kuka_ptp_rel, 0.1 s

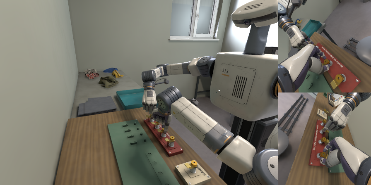R joints 53 69 -58 123 92 -61 -24, 429 -203 61, 0 -1 -100, 33 94 -1, 13, tips 14 28 124, 15 66 126, 7 45 64, -9 40 57, -22 40 52. L joints 62 18 -64 100 87 -79 -36, 430 -61 63, 0 1 -100, 32 95 1, 11, tips 16 -28 125, 15 -66 125, 7 -43 65, -9 -41 58, -21 -40 53. Torso joints 659. Base. Camera 740 439 457, -32 -88 -35, -94 34 0

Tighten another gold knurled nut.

R: PTP_REL {A1 2.40, A2 -3.00, A3 -1.46, A4 -4.09, A5 4.66, A6 -6.09, A7 -11.27}
R: GRIP(13.0)
R: SET_thumb({thumb_x 0.9, thumb_y -0.6, thumb_z 0.0})
R: SET_middle({middle_x -0.5, middle_y -0.5, middle_z 1.1})
R: SET_ring({ring_x -0.1, ring_y 0.1, ring_z 1.5})
R: SET_little({little_x 0.2, little_y -0.5, little_z 2.0})
L: PTP_REL {A1 -0.81, A2 1.19, A3 -0.51, A4 4.37, A5 -8.02, A6 1.16, A7 13.83}
L: GRIP(11.8)
L: SET_ring({ring_x 0.4, ring_y 1.0, ring_z 0.6})
L: SET_little({little_x 0.1, little_y 0.5, little_z 2.1})
